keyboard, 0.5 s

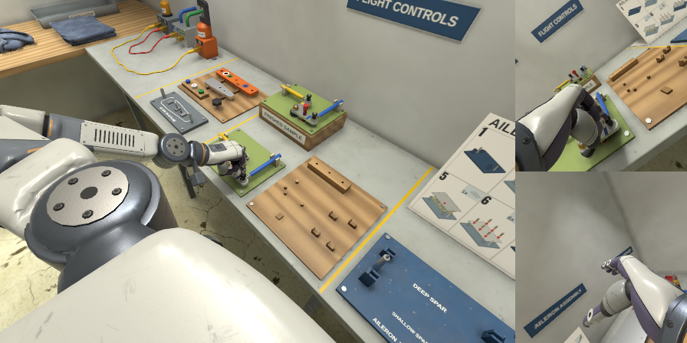R 603 75 -119, 58 26 77, 80 -35 -48, 96, tips 15 -12 123, 21 106 124, 4 106 125, -13 107 122, -28 104 102. L -44 542 454, 34 93 10, -80 35 -50, 0, tips 21 -44 80, 17 -46 124, 6 -43 74, -10 -40 66, -23 -38 59. Base. Head 49 50. Camera 605, 0 77 64, 100 0 0

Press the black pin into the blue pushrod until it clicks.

R> f2 s5 L> f11 s1 index -1 1 -1
